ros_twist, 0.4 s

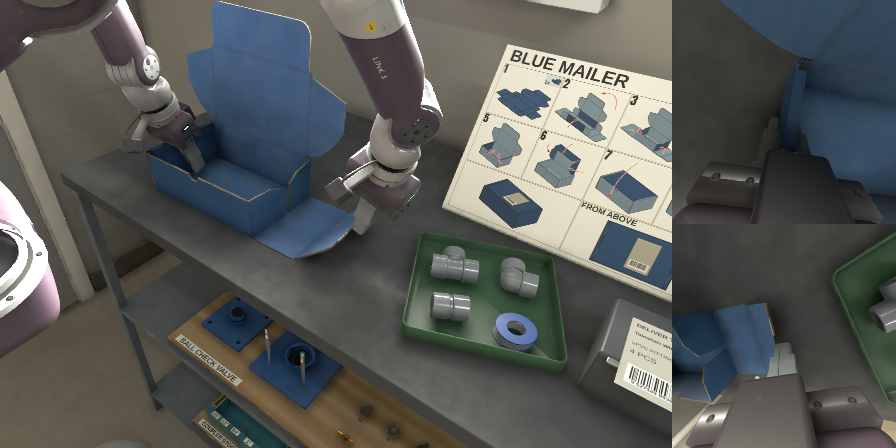R 519 -270 64, 12 29 -95, 1 -96 -29, 0. L 514 130 22, 35 0 -94, 3 -100 1, 17. Base. Camera 27 -559 505, 65 45 -62, 59 -80 4

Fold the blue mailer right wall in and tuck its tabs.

right_twist: {linear: {x: 0.001, y: 0.111, z: -0.020}, angular: {x: 0.23, y: -0.09, z: -0.03}}
right_gripper: {position: 0.000}
left_twist: {linear: {x: 0.000, y: 0.002, z: 0.000}, angular: {x: -0.01, y: -0.01, z: 0.01}}
left_gripper: {position: 0.017}
cmd_vel: {linear: {x: 0.000, y: 0.000}, angular: {z: 0.000}}
